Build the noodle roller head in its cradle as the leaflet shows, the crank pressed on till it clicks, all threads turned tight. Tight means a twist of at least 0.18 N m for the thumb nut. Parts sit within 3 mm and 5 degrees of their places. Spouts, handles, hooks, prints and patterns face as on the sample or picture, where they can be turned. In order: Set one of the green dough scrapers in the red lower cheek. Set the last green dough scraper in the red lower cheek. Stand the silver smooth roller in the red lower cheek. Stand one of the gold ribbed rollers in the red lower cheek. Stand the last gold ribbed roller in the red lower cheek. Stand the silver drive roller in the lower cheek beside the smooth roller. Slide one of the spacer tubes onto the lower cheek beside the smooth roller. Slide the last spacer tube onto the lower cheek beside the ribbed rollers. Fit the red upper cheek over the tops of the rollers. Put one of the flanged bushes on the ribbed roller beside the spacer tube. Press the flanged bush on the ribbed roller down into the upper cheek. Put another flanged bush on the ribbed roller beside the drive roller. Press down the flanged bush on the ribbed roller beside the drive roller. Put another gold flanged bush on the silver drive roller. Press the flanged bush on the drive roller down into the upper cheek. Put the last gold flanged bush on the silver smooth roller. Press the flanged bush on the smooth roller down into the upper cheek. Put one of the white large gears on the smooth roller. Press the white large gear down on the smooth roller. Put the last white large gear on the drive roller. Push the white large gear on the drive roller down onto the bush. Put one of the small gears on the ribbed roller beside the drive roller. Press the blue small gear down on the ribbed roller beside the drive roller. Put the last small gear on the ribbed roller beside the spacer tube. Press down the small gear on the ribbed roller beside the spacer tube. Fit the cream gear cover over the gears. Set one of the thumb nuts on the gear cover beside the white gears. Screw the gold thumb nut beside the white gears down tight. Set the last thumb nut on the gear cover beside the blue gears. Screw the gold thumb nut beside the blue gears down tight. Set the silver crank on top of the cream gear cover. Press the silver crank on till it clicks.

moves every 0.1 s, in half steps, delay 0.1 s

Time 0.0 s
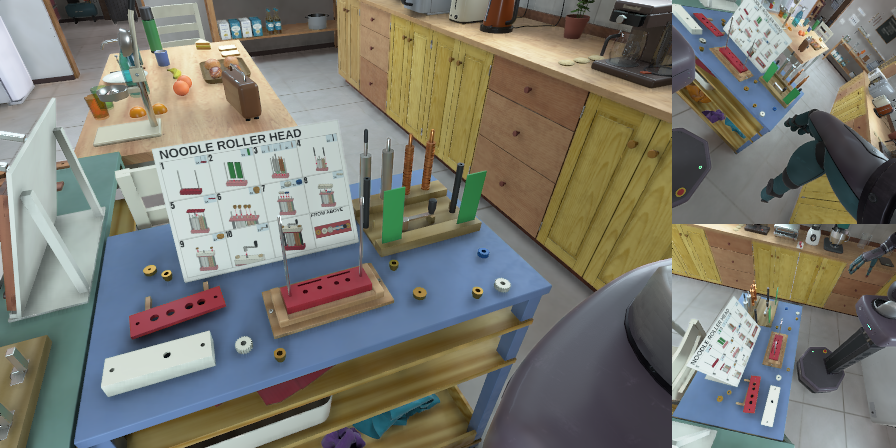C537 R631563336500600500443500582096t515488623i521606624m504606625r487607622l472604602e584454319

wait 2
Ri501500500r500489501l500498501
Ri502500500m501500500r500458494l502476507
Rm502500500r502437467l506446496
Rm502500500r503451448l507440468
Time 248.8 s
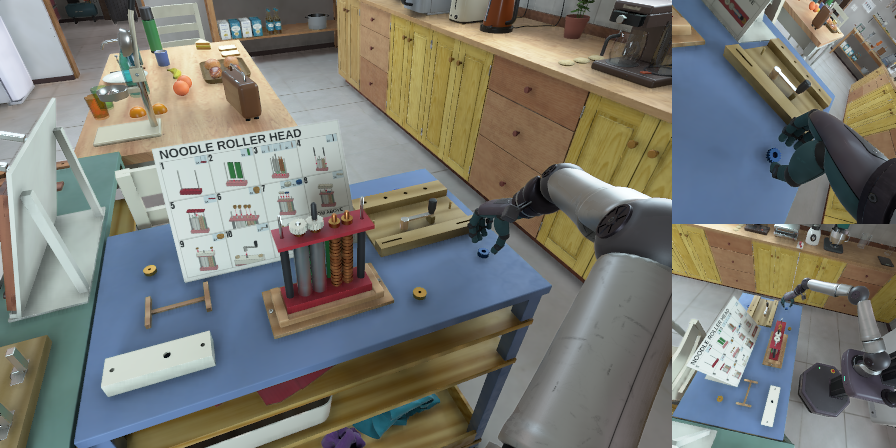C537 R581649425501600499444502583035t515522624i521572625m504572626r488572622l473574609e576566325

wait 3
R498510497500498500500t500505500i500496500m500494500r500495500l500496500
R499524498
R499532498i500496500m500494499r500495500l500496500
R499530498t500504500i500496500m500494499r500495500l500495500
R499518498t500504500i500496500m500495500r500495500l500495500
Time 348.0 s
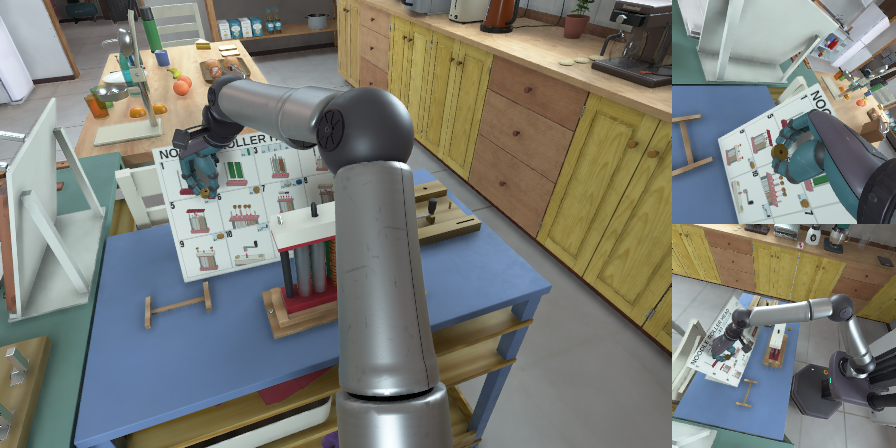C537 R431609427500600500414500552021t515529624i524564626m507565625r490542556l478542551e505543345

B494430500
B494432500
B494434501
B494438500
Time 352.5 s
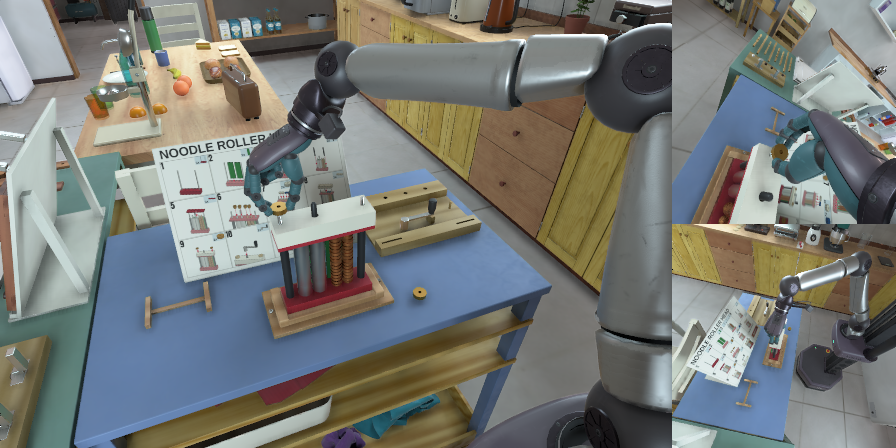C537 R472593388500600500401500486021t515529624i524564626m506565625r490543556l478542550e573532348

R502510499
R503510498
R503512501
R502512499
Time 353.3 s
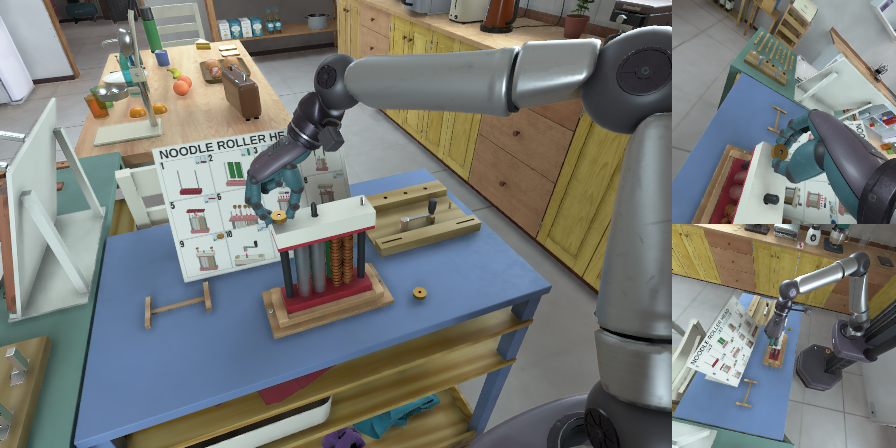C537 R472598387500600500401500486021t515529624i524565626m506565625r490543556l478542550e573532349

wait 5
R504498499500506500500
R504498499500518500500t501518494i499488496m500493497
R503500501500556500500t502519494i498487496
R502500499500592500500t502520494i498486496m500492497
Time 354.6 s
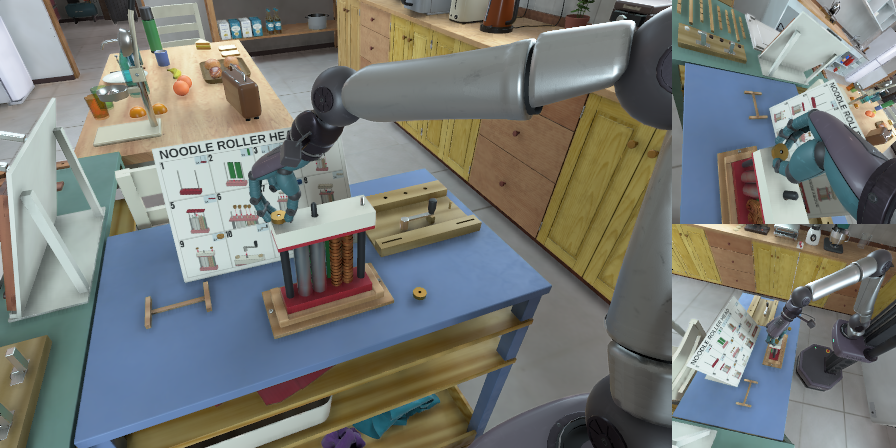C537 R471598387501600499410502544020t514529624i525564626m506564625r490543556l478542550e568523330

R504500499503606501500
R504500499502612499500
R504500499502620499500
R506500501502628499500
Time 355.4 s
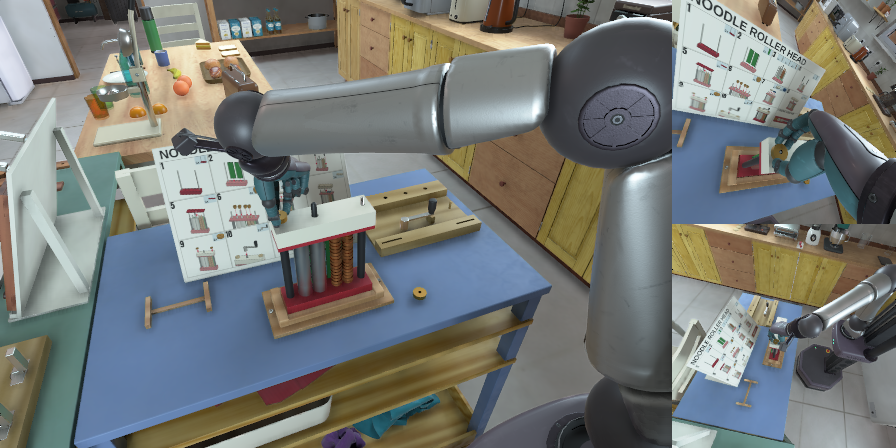C537 R471597388499600499523501597020t514529624i525563626m506563625r490543556l478542550e545526320

R506500498501634497500t503518494i497489496
R505502497499602496500
hold
R505500497499524498500t504522493i498489496
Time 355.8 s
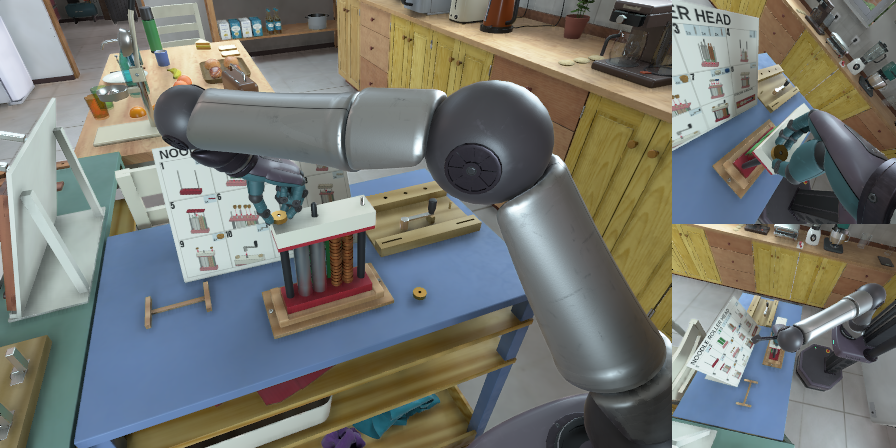C537 R472597388499600501583500556020t514528624i524563626m506563625r490543556l478542550e528537326

Ri498488496
hold
hold
R504500499497492499500t501513497i499492498m500497499
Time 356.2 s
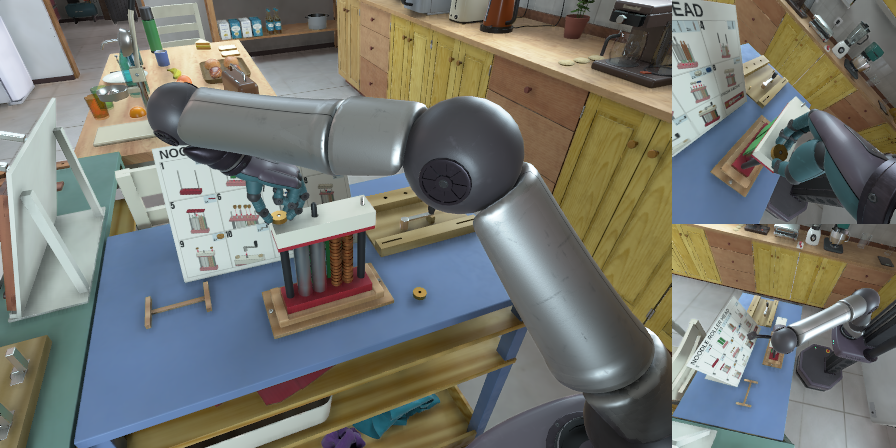C537 R472597388500600501588500547020t515528624i523563626m506563625r490543556l478542550e525540327

R504500499497480499500t500502500i500499500m500499500
R504500499497444499500t500498500i500502500m500502500
R503500498500408500500t500497500i500504500m500504500
R503500498500382500500t500493500i500509500m500509500r500499501l500499501
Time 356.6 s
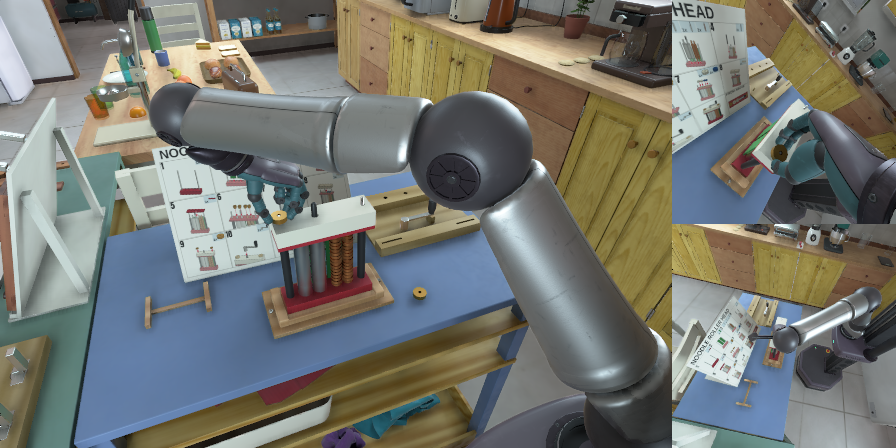C537 R472597388500600500583500556023t515526625i524564626m506563625r490543556l478542550e527538326

R502498496500370500500t500494499m500508500r500500503l501497503
R502498496500366500500t500497499r500499504l500499504
R502498496501366502500r500497504l500499503
R501498494501368502500t500501500r500498505l501500505
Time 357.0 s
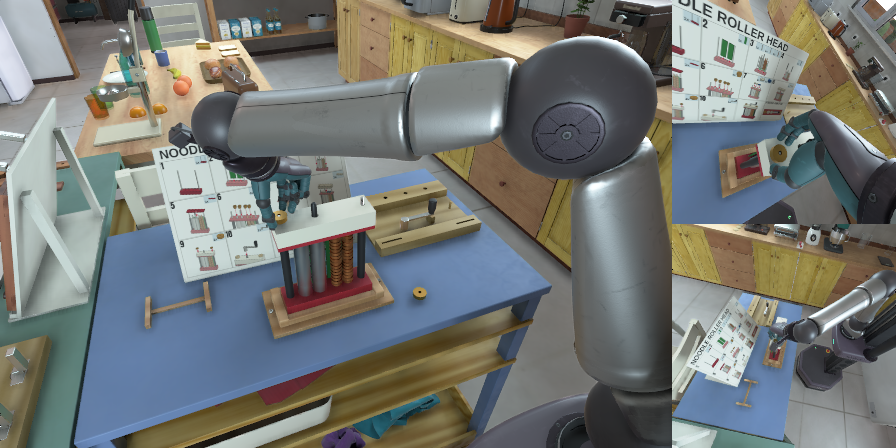C537 R472598388501600499527501596038t515520624i524573626m506572625r490542559l478540553e544526320

R502498496501372502500r500500504
R501496497501380502500r500501503l501500504
R502496499502388503500r500500502l500500502e565494529
R502496499502392503500
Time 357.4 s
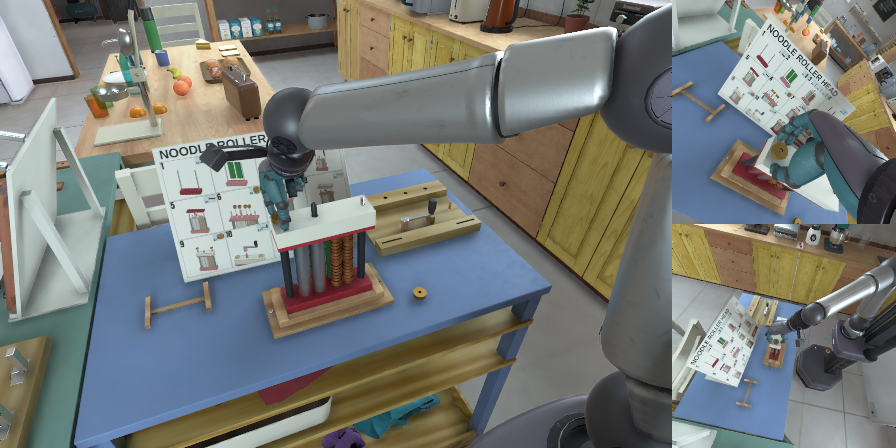C537 R472598387501600499456502590038t515520624i524573626m506573625r490541564l479539558e558521319

R503496501499394503500r500499501
R503496501499392503500
R501494502499386503500
R501492502499378506500
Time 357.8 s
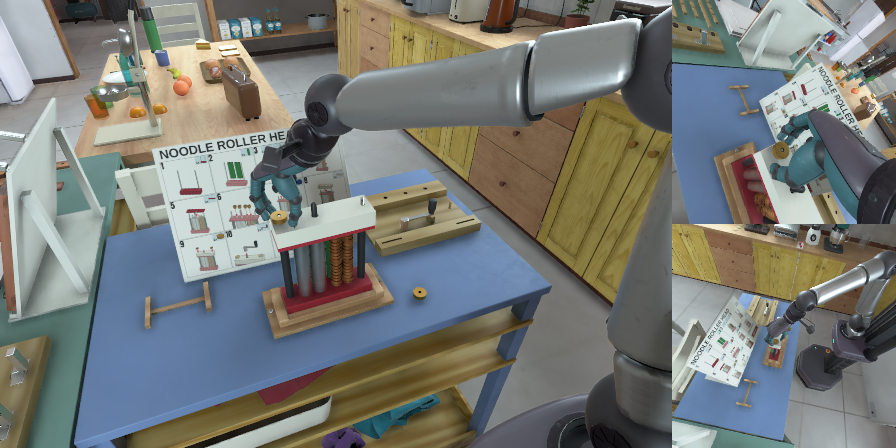C537 R472598387502600500412502548038t515521624i524573626m506573625r490540566l478539559e567523328

R501492502498370504500
R503492501496366505500
R503494501498364504500
R504496499498364504500
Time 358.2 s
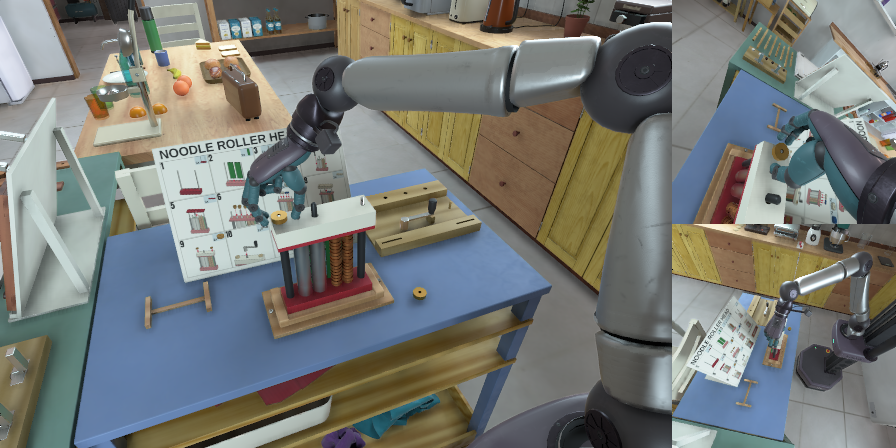C537 R472598387502600501402502479038t515521624i524573626m506573625r490540566l478539559e571533349

R504498499497364502500
R504500499497366499500
R503500501497396499500
R504500499497436499500
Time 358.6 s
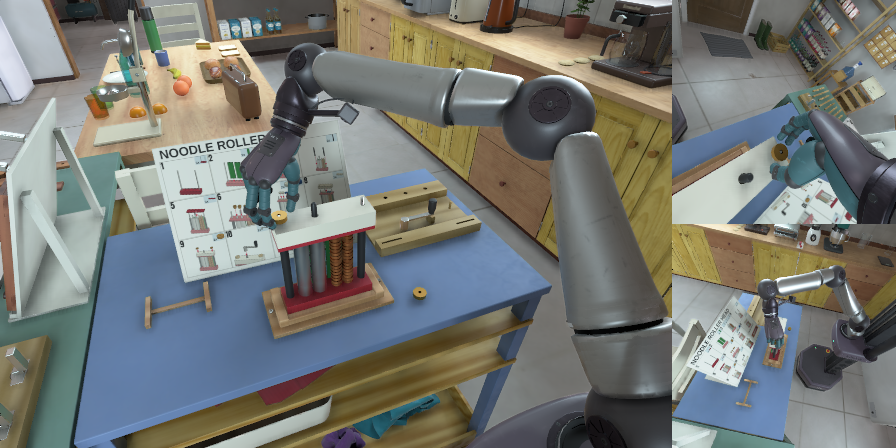C537 R472597388500600501445501417038t515521624i524573626m506573625r490540566l478539559e558550365

hold
R506498498
hold
hold
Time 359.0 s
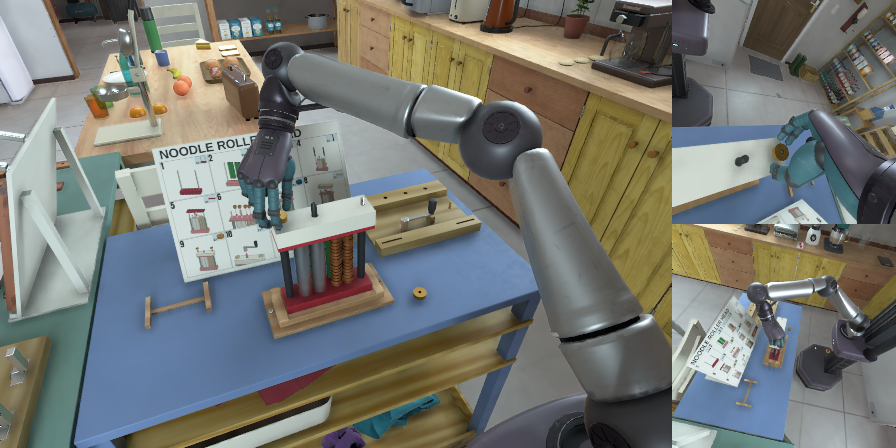C537 R472598388500600500470500405038t515521624i524573626m506573625r490540566l478539559e550556367

R502498499500508500500t500507500i500493499m500492500
R502498499500520500500t500511500m500489500
R503498498500556500500m500494500
R503498498500590500500t500503500i500496500
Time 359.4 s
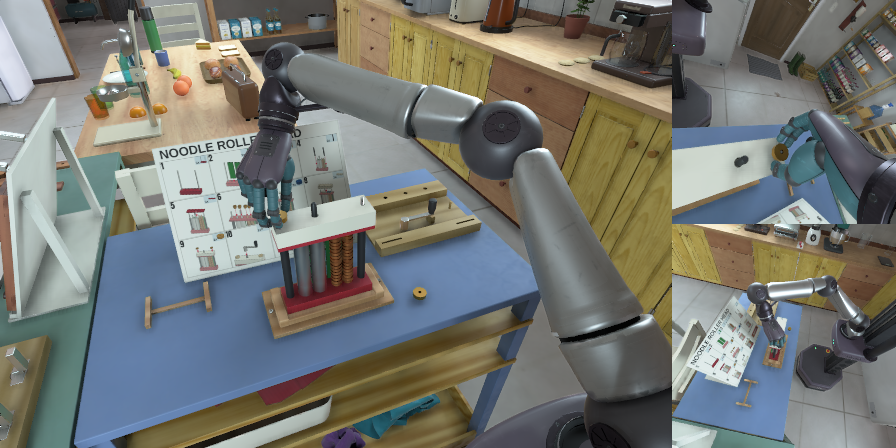C537 R472598388500600500466500406026t515526624i524568625m506566625r490540566l478539559e551556367

R505498497500618500500t500497500m500501500e614412454
R503498498500630500500t500501500i500501501m500499500
R503500498501634502500t501509498i499499499m500495498r500500499l500500499
R503500501501636502500t502517496i499495498m500492497r500500497l501500497
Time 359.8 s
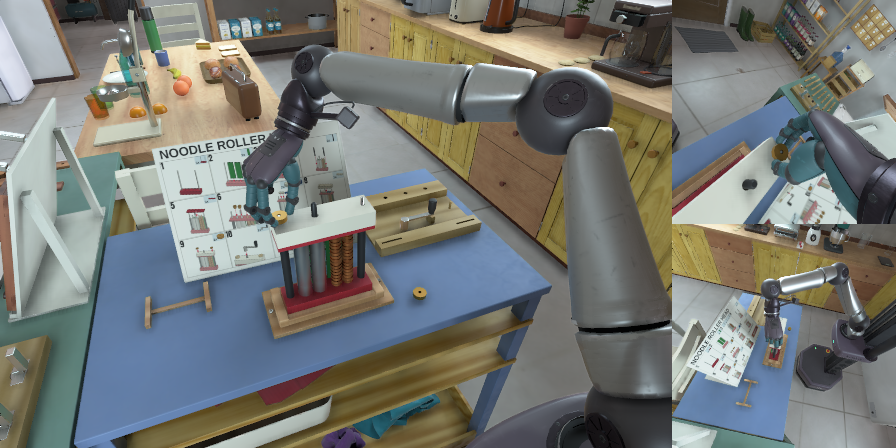C537 R472598387501600500420501440025t515526624i524565625m506566626r490540566l478539559e566543361

R504500499501636502500t502520494i499492497m500490496
R504500499501634502500m500490496r500500497l501501497
R504500499503626501500i499492498m500489496r500500497
R504500499503618501500t501518494l500500498
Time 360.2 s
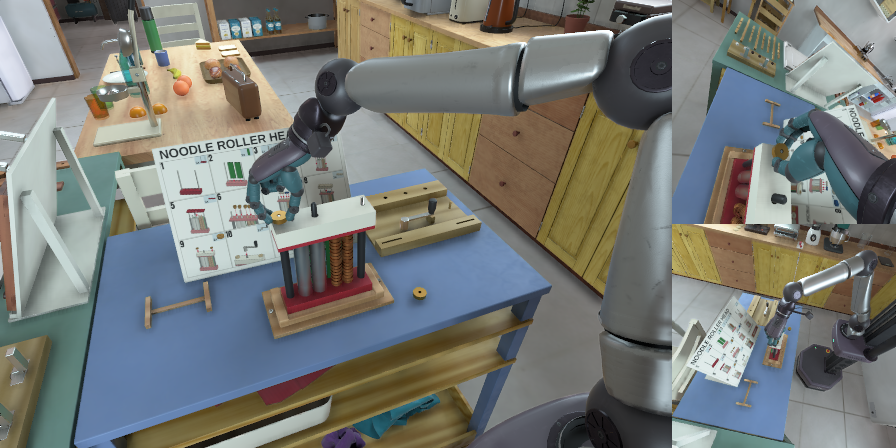C537 R472598387502600499401502513020t516530624i524564624m506566625r490540563l479540556e571527340

R504500499503610501500r500500497l500500498
R504498499501606502500
R504498499503606501500m499489496r500501497l500501498
R503500501502612499500
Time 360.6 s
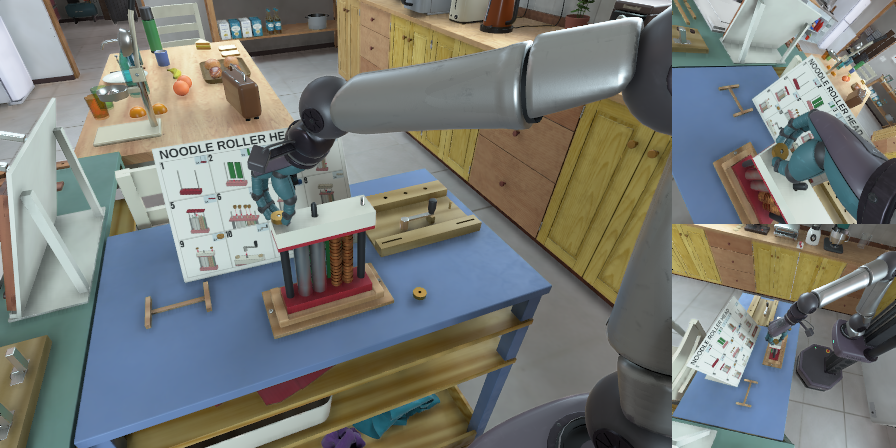C537 R472598387501600499429501570020t516530624i524565625m507566625r490540559l479540554e563521323

R504500502503618498500
R504500502503626498500t500517494r500501499l500501498
R506500501503632498500
R506500501503634498500e393550527
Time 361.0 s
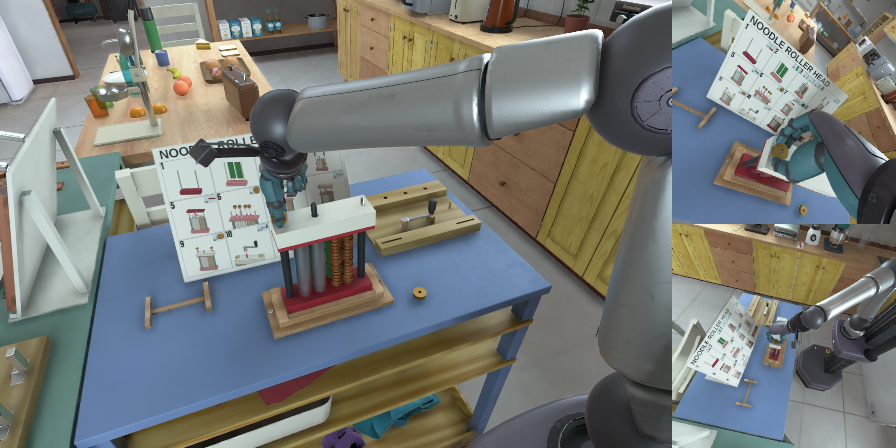C537 R471598387500600499487501599020t516530624i524564625m506565625r490541557l478541552e553522318

R506500501502636496500t499519494i499493498r499501499
R504500499501636497500
R506500498501634497500
R506500498499600496500
